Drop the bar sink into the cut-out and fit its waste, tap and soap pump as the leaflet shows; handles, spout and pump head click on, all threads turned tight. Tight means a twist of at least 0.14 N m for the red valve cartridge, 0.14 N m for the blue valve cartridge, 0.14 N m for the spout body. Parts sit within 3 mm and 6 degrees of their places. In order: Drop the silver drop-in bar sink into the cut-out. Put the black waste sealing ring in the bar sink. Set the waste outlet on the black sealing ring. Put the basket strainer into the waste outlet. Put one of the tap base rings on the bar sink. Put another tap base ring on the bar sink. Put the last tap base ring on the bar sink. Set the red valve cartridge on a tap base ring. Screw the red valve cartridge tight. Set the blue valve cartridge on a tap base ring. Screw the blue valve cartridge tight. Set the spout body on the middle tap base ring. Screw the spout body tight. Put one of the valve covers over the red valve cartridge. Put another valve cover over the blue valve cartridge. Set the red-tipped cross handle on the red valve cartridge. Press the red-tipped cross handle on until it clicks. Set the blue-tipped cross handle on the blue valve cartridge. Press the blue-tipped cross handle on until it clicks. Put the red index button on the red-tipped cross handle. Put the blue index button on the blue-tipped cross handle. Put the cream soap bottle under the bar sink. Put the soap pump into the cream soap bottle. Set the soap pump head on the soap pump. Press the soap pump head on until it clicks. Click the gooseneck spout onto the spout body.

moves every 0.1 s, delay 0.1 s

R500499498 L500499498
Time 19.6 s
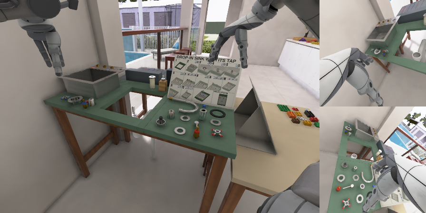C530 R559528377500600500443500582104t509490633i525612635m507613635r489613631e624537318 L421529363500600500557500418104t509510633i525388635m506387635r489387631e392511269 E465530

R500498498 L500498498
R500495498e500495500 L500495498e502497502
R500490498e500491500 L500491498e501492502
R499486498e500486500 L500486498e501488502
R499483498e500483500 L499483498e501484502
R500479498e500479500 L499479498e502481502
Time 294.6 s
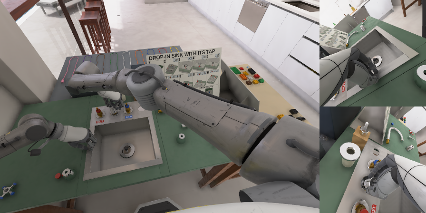C550 R436648375470595499595530498027t515529634i526568635m507576635r489547560e494567323 L417657319500600500402500479006t517460635i526437635m506439635r489456571e353585242 E488550

R502499500t502537485m499478492 L501478499i499503500
Rt501537485 L501483499i498505499
Rt501537485 Li498505499
Rt501537485 L501497500i499503499
Rt501536485
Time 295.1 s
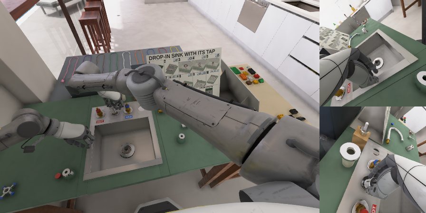C550 R436648375470595499595530498027t515529634i526568635m507576635r489547560e494567323 L417650319500600500402500479006t517460635i526437636m506439635r489456571e352581242 E488550

Rt501536485i498489496
Rt501536485
Rt501536485
Rt501537485 L502499500
Rt501537484i498488496m499478491 L503499500
Rt501538484
Rt501537484
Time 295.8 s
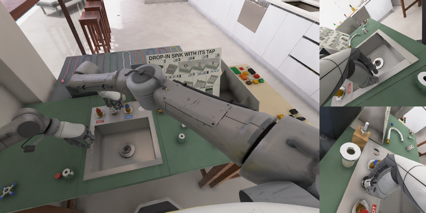C550 R436648375470595499595530498027t515529634i525568634m507576635r489547560e495567323 L417650319500600500402500479005t517460635i525439635m506439635r489456571e352581242 E488550

Rt501538484
Rt501538484m499477491
Rt501538484 Le504514497
Rt501538484 Le510531492
Rt501538484 L502500499e516543489
Rt501538484 Le520545490
Rt501538484 Le523544492
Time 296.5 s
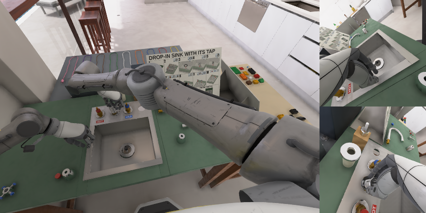C550 R436647375470595500595530499027t515529634i525568634m506576635r489547560e495567324 L417649319500600500402500479005t517460635i525439635m506439635r489456571e355591238 E488550

Rt501538484 Le526544494
Rt500538484 Le530544497
Rt500538484 L501500500e527536499
Rt500538484 Le516519501
Rt500538484
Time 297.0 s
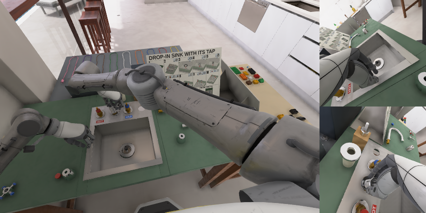C550 R436647375470595500595530499027t515529634i525568634m506576635r489547560e495567324 L417650319501600500402501479005t517460635i525439635m506439635r489456571e369613235 E488550

Rt500538484 L501499499
Rt500538484
Rt500536485i498489497m500478491 Lm500499501
Rt499518495i499495499m501489497 L501495498t499504500i500496500m500496501
Rt500499500i501500500m500499500 L500488496500502500500t499507500i500493500m500492500
Ri500501500m500501500 L497483486500507500500t498510500i500490500m500490500
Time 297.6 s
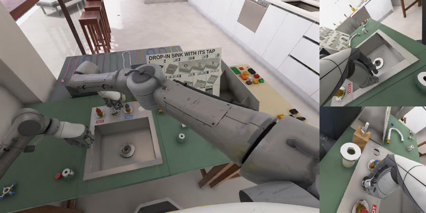C550 R436648375470595500595530499027t515529634i525568635m506576635r489547560e495567323 L417649319500600500402500479007t517461635i525438635m506438635r489456571e370614235 E488550

L491481472500513500500t498511500i500489500m500489500
R502498499t500501500i499501500m500501500 L486483460500521500500t498511499i500489500m500489500
R502495498t500499500i500502500m500501500 L484486455500527500500t498511499i500488500m500489500e483478484
R502489498t499495500i500506500m500505500r500499501 L485492454499527500500t498511500i500488500m500489500e487482482
R503482498t499491499i500510500m501509499r500498505 L485499456499522500500t498512500i500489500m500489500
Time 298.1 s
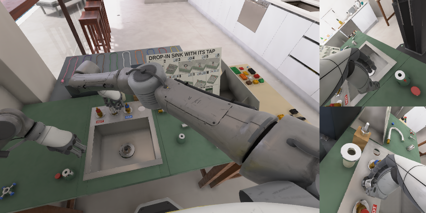C550 R436647375469595500595531498032t515527634i525570635m506579635r489547560e496567324 L411641304500600501400500508039t514476634i525422635m506422635r489456571e362605227 E488550

R511475500500496500500t498490500i500513501m501513500 L489507467499514500500t498512500i500489500m500489500
R525469501500490499500t498490500i500513501m501511500r500499506e536473531 L495513482499507500500t498511500i500489500m500488500
R540473505500484498500t498490500i500513500m500510500r500499506e550471534 L500511494t499509500i500491500m500491500
R552484507500478498500t498490500i500512500m500509500r500499505e557477532
R557492505500470497500t499491500i500510500m500508500r500499504e560481527 L501500499499500501500
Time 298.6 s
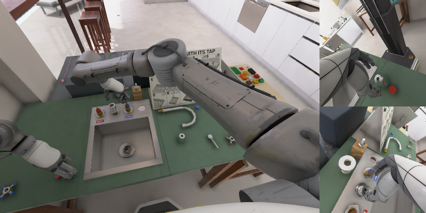C550 R445635377471596497595530511061t512513634i525587636m507593635r489545567e512555338 L407644290501600501405500531073t511493634i526404635m507404635r489456571e360602219 E488550

R558496500500463496500m500504500e561481521
R553497493501458496500e560481515
R548496487502455496500m500498500e557483510 L501499499
R543497483503454496500e553483505
R538498481503454497500m500498500e551485502
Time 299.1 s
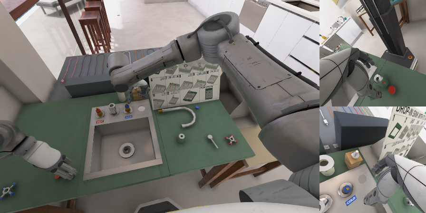C550 R473633375484597483567523570078t511504634i525597636m506600635r489544571e545544348 L406645290500600500405500531077t511496634i526402635m507403635r489456571e360602219 E488550

R534498479503454498500e551488499
R532498477504454499500e553491496
R532500474504454500500e554494492
R531498474504454501500e556495488
R531499472504454502500e558497484
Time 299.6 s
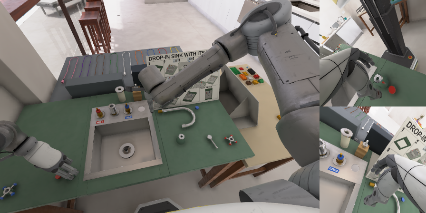C550 R491632364503599486490514599077t511504634i525597636m506598635r489544571e573538347 L406646290500600500405500531077t511496634i526402635m507403635r489456571e360602219 E488550

R532499470503454503500e557495480
R535499467502454503500
R538499464502455504500
R541501462501458504500
R542504462500463504500
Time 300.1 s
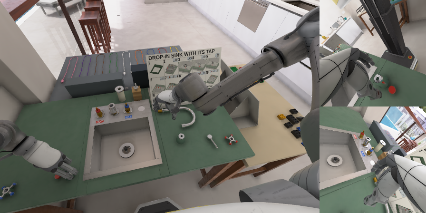C550 R509631348506600498418506557077t511504634i525597636m506598635r489544571e603534335 L406645290500600500405500531077t511496634i526402635m507403635r489456571e359602219 E488550

R539514465500470503500
R533527470500476502500
R522532481499484501500
R510529493498491501500
R503519499499496500500
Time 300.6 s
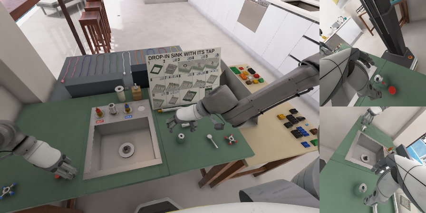C550 R526640331501600502400500509077t511504634i525597636m506598635r489544571e619536324 L406645290500600500405500531077t511496634i526402635m507403635r489456571e359602219 E488550

hold
R500501499
hold
hold
hold
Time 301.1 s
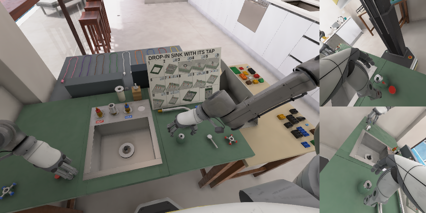C550 R527645331500600501400500506077t511504634i525597636m506598635r489544571e619540325 L406645290500600500405500531077t511496634i526402635m507403635r489456571e359602219 E488550

hold
R500499500
hold
hold
R500500499 L500500499t500501500
L500504499t500497500i500504500m500504500
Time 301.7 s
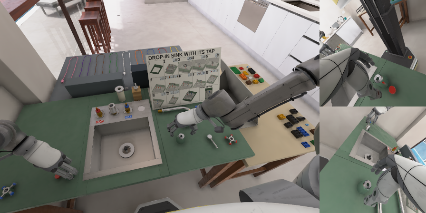C550 R526645331501600501400500506077t511504634i525597636m506598635r489544571e619539325 L406645290500600500405500531077t511496634i526402635m507403635r489456571e359602219 E488550

L500508499t501494500i500507500m500507500
L500513499t502490500i500510500m500510500
L500516499t502490500i500511500m500511500
L500515500t502490500i500511500m500511500
L500511499t502490500i500511500m500511500
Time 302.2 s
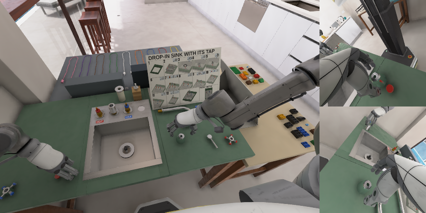C550 R526645331501600501400500506077t511504634i525597636m506598635r489544571e618540325 L405650290500600500405500531059t512487634i526412635m507412635r489456571e360604218 E488550

L500506499t502490500i500511500m500511500
Lt502491500i500511500m500511500
Lt502491500i500505500m500505500
Lt500501500i500501500m500501500
Lt500494498i499502499m500502498r500500499
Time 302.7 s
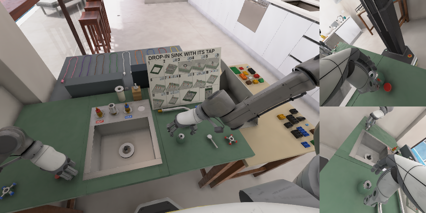C550 R526645331501600501400500506077t511504634i525597636m506598635r489544571e618540325 L405654290500600500405500531033t514476635i526427636m507427636r489456571e361605218 E488550

Lt501488497i499506498m500506497r500500497
Lt501483496i499508498m500508497
Lt501485497r500500497
Lt501484497i499509498m500509498r500500497
Lt501484497r500500497
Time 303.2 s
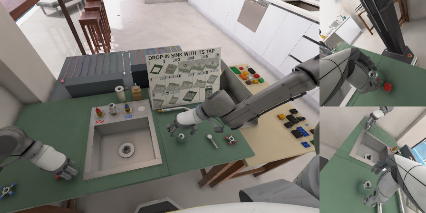C550 R526645331501600501400500506077t511504634i525597636m506598635r489544571e618540325 L405654290500600500405500531031t515474634i526427635m507428635r489456567e361605218 E488550

Lt501484496r500500497
Lt501483496r500499497
L501498499t501483496r500499497
L501492500t501483496r500499497
L501484503500499499500t501483496
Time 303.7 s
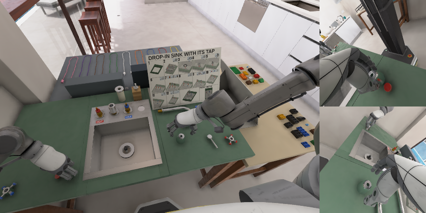C550 R526645331501600501400500506077t511504634i525597636m506598635r489544571e618540325 L405653290500600500405500531031t514474634i526428635m507428636r489455563e361605218 E488550

L502477516500496499500t501483496r500499498
L504474530500493500500t501483496
L506476543500489500500t501483496r500499499
L508480549500484500500t501483496e507507540
L508482552501480500500t501483496
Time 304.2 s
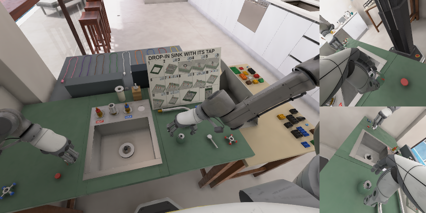C550 R526645331501600501400501506077t511504634i525597636m506598635r489544571e618540325 L407642305500600500402500518031t514474634i526428635m507428636r489454560e360604229 E488550

L508483552501476500500t501483496
L508483552501472500500t501483496
L507484551501471500500t501483496
L507484551501471500500t501483496
L508484552501472500500t501483496m499507497e516506533
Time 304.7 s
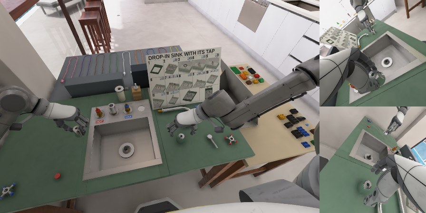C550 R526645331501600501400501506077t511504634i525597636m506598635r489544571e619540325 L411633333500600499404500472030t514474634i526428635m507429635r489454560e365606247 E488550

L507483553502475501500t501483496e518504537
L507484552502479501500t501483496
L508487552501484501500t501483496
L507494550501487500500t501483496
L505515535502492500500t501483496
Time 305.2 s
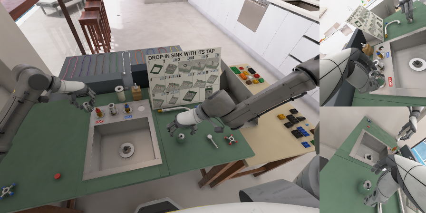C550 R526645331501600501400501506077t511504634i525597636m506598635r489544571e618539325 L415626361500600499422499438030t514474634i526428635m506429635r489454560e373606267 E488550

L503535518502496501500t501483496
L500536505501498501500t501483496
L499526499t500483496
L499513498t500483496m500506498
L500505498t500483496
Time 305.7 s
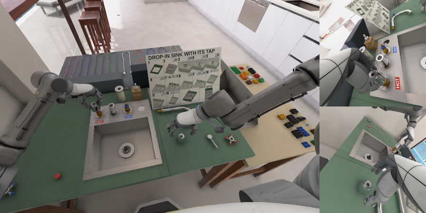C550 R526645331501600501400500506077t511504634i525597636m506598635r489544571e619539324 L416639369500600499426500433030t514474634i526428635m506429635r489454560e380609271 E488550

L500500499501500500500t500483496
Lt500483496
L500500499t500483496
R500499499 L500504499500500499500t500483496
L501508500500500498500t500483496
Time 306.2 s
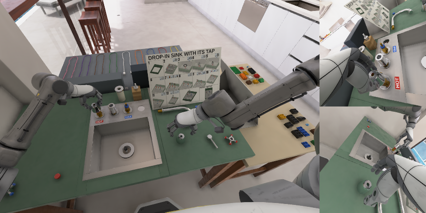C550 R526645331500600501400500506077t511504634i525597636m506598635r489544571e619539324 L416640369500600500426500433030t514474634i526428635m506429635r489454560e380610270 E488550

L500511500500500498500t500483496
L500513499t500483496
L500515499t500483496
L500515499t500483496
L500511499t500483496
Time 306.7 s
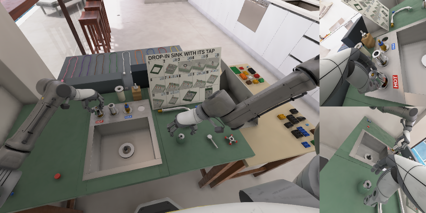C550 R526645331500600501400500506077t511504634i525597636m506598635r489544571e619539324 L416648369502600500426502433030t514474634i526428635m506429635r489454560e381613269 E488550

L500507499t500483496
L500503499t500483496
Lt500483496
Lt499483496
Lt499483496
Lt499483496
Lt499483496
L500499498t499483496
L499499498t499483496
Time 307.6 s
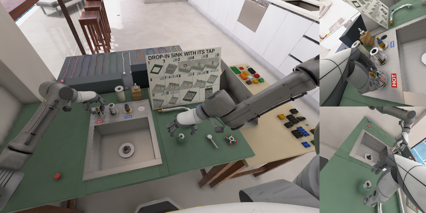C550 R526645331500600501400500506077t511504634i525597636m506598635r489544571e618539324 L416651369502600500426502433030t514474634i526428635m506429635r489454560e382614269 E488550

Lt499483496
Lt499483496
Lt499484496
Lt499484496
R500499499500502500500 Lt499492498i499505499m500503499
R500498499500505500500 Lt500500501i500501500m500501500
R500496499500511500500 Lt500501500i500499500m500499500
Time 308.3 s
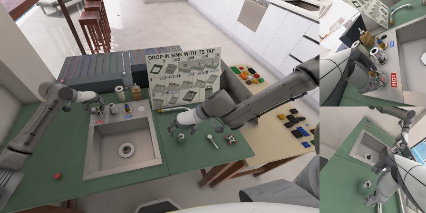C550 R526645331501600501400500507077t511504634i525597636m506598635r489544571e619540324 L415651369502600500426502433030t514474634i526428635m506429635r489454560e382614269 E488550

R500496499500518500500e510515491
R500498498500517500500 L500498498t500500499i500499500m500499500
R500502499500511500500 L500497499t500501500i500499500m500499500
R499503499 L500492499t499505500i500495500m500495500r500500501
L500484499t499507500i500491499m500489499r500502505
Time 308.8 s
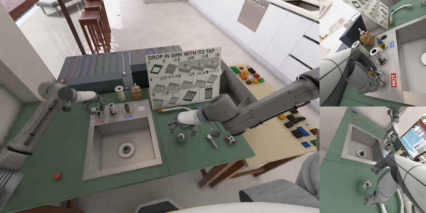C550 R526644331501600500405501530077t511504634i525597636m506598635r489544571e623546321 L415650369502600500426502433034t514476634i526425636m506427636r489454560e382614269 E488550

L495476492500499500500t498509500i500489500m500487500r500503507
L487471480500496500500t498510500i500488500m500487500r500503507
R500499498 L478475467500494500500t499509500i500491500m501491500r500501506
L472484458500492500500t499505500r500500504e481503461
L468494453499489500500t500501500
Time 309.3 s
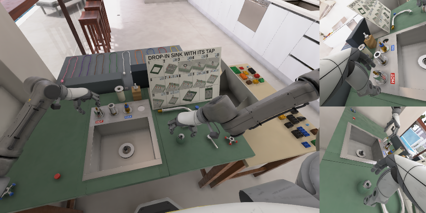C550 R526645331501600500405501531077t511504634i525597636m506598635r489544571e623546320 L410639362502600501429502429062t512489634i526411636m506410635r489457568e375611262 E488550

L467498452499487499500
L467499452499484500500r500500501
L468499451499481500500
L468498451499479500500e498505444
L468498452499477501500
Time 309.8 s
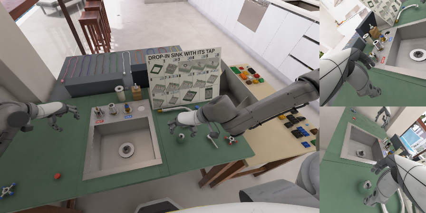C550 R526645331501600500405501531077t511504634i525597636m506598635r489544571e624546321 L394637337502600501450502413065t512490634i526409635m507408635r489457571e368613233 E488550

L468499452499475501500
L468499452499474501500
L468499452499475501500
L468499452499476501500e516504454
L468499452499477500500e518503457
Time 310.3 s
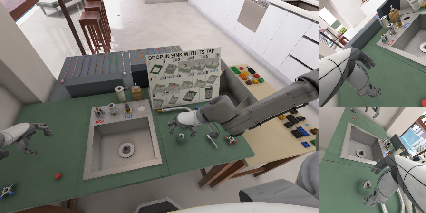C550 R526645331501600500405501531077t511504634i525597636m506598635r489544571e623547321 L376636312501600501493501400065t512490634i526409635m507408635r489457571e371615204 E488550

L468499452499480501500e518500458
L468501452499483501500e517497460
L468504452499486501500e518496461
L470513455499488500500
L474525462499491500500
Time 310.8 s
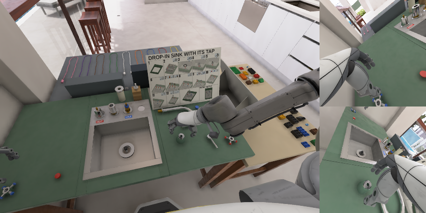C550 R526645331501600500405501531077t511504634i525597636m506598635r489544571e623547321 L359636287500600501527501404065t512490634i526409635m507408635r489457571e381615181 E488550

L483531474499493501500
L492528487
L499519497500498501500
L501508500
hold
